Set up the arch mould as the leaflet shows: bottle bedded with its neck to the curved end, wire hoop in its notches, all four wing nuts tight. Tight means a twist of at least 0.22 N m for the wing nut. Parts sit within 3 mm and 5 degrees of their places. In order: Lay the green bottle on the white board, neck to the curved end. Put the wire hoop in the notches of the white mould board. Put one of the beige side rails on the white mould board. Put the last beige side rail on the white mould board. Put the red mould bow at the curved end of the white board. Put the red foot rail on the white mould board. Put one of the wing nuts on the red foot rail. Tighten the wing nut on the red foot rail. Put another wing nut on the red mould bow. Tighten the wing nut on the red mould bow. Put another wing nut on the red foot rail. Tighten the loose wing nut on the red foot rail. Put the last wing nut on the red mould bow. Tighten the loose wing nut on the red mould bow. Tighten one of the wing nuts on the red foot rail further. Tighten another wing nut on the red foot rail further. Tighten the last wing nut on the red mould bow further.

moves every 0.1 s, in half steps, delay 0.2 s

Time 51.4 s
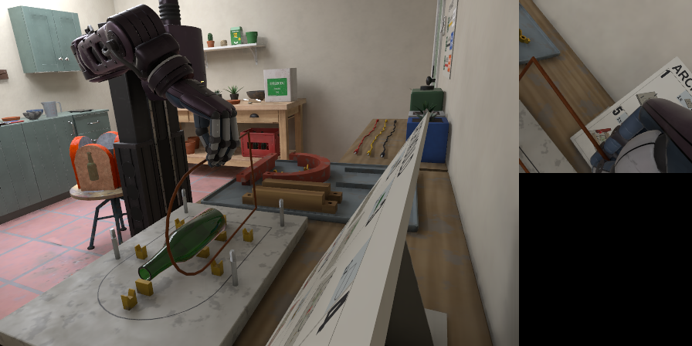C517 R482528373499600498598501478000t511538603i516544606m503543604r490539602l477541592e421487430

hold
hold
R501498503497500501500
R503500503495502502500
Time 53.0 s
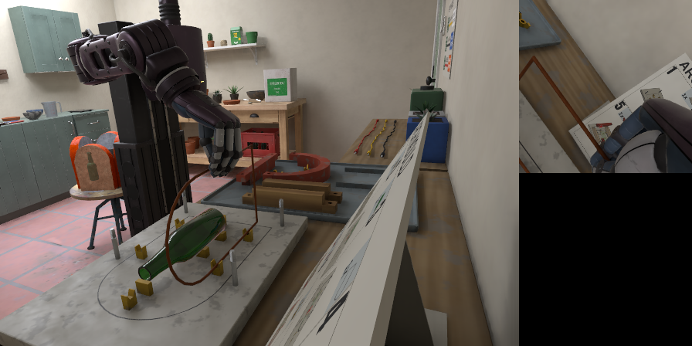C517 R483533373496599491597502477000t511538603i516544606m503543604r490539602l477541592e418488431

R487500510497502501500
R473500516
R450502524497502501500
R433506532
R416520541
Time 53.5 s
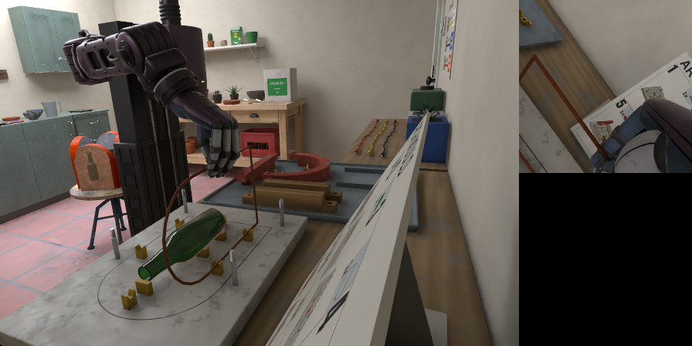C517 R480533374495599490597502476000t511539603i516544606m503543604r490538602l477541592e411488431

R407536546
R407556546
R416572541
R431584533
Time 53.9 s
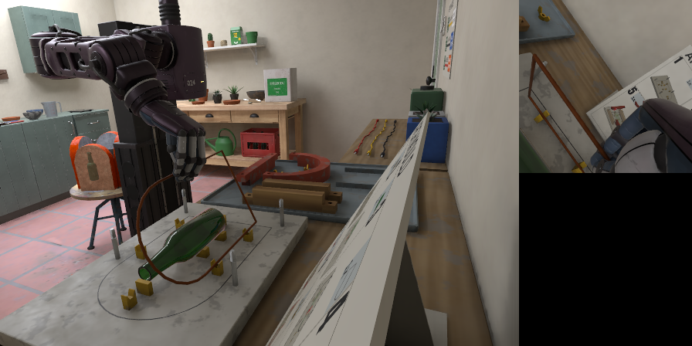C517 R464538381495599489597502476000t511539603i516544606m503543604r490538602l477541592e393482435

R447586525
R463580519
R476572514
R487558510
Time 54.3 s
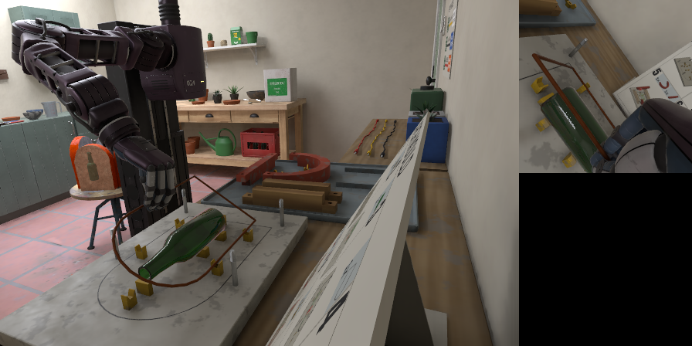C517 R452552386495599489597502476000t511539603i516544606m503543604r490538602l477541592e388480436

R493546506
R497534503
R499524502
R501516503
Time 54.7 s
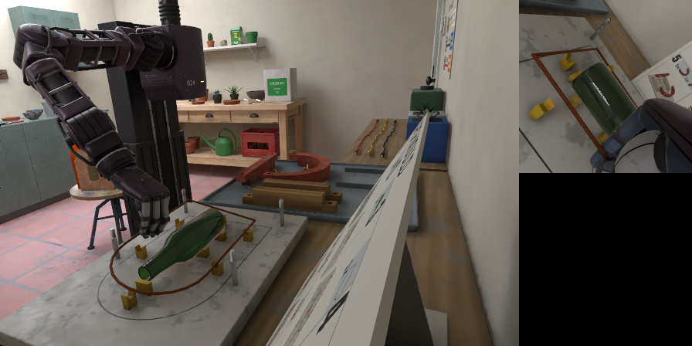C517 R448564388495599490597502476000t511539603i516544606m503543604r490538602l477541592e389483436

R501510503
hold
hold
hold
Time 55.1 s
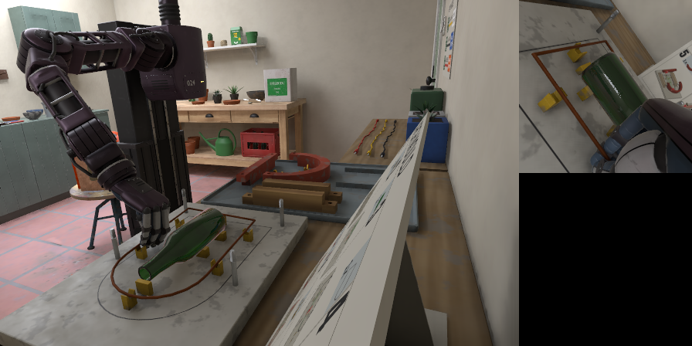C517 R448568388495599489597502476000t511539603i516544606m503543604r490538602l477541591e390485435

hold
hold
R504500502
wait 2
R504500502
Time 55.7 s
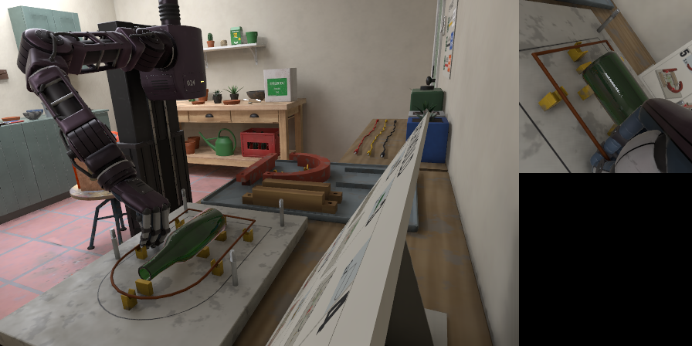C517 R448569388495599489597502476000t511539603i516544606m503543604r490538602l477540591e390485435

hold
hold
Rt503510496i501491497m501500500r499503501l499503501
Rt502495500i501504500m500509501r499510502l497510502
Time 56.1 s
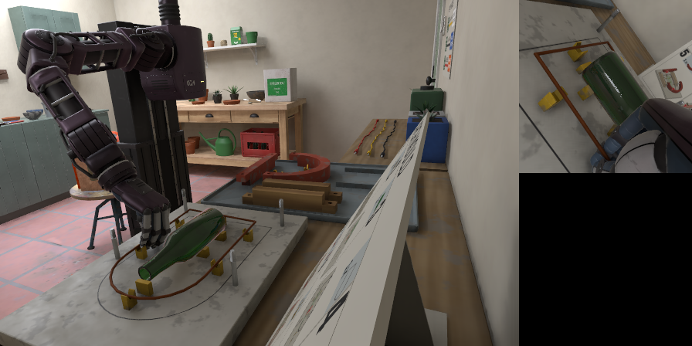C517 R448569388495599489597502476000t511539603i516544606m503543604r490538602l477540591e391485435

Rt501478502i501518501m500519502r499524501l498526502
Rt501474502i500520500m500522501r499527500l499529501
R507500503500498500500t500478501i500519499r500519499l500529500
Rr501508499
Ri500506500r501503499l501505499
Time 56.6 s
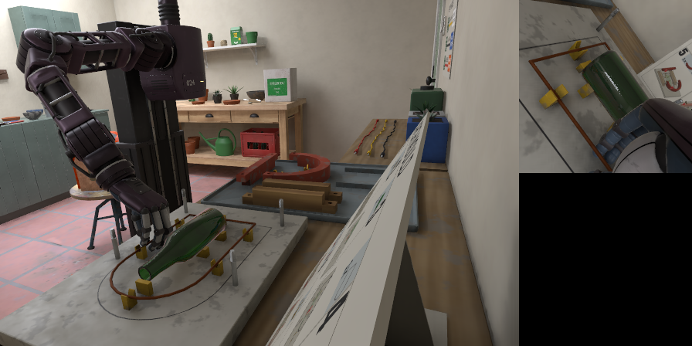C517 R447568388496599489597502475023t512523605i517557607m503560606r488559603l476554593e390485435

Ri500503500m500505500
Ri500501500l500499500
Rm500505500
Rm500506501l500499500
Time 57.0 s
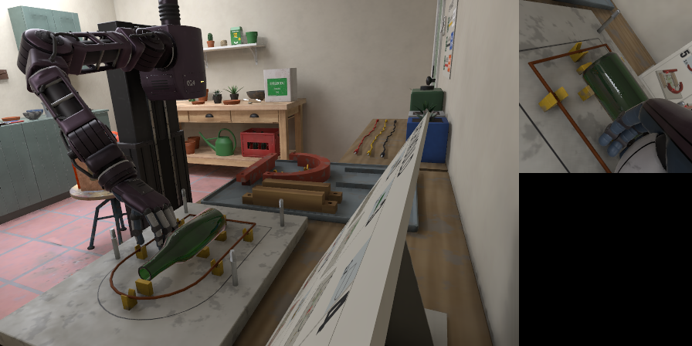C517 R448569388496599489597502476042t512511604i517568606m503564605r489568602l477571591e391485435

hold
Rm500507501
hold
R504494502m500507500
R504488502
R505474502m500507500
R508460506500496500500
R520448518500488500500m500498500
